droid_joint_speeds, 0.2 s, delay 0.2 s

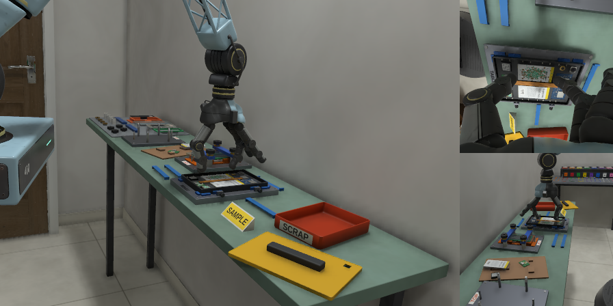R joints -20 31 10 115 -9 35 18, 582 278 67, 1 0 -100, 95 31 1, 73, tips 0 -52 176, 30 124 158, 0 45 178, -30 122 160. Torso joints 469. Camera 334 -782 360, 25 94 -23, 97 -23 8

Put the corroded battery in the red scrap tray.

[-0.02, 0.07, -0.02, 0.00, -0.02, -0.07, 0.02, 0.52, 0.000, 0.000, 0.000, 0.000, 0.000, 0.000, 0.000, 0.000, 0.000, 0.000, 0.000, 0.000, 0.000]
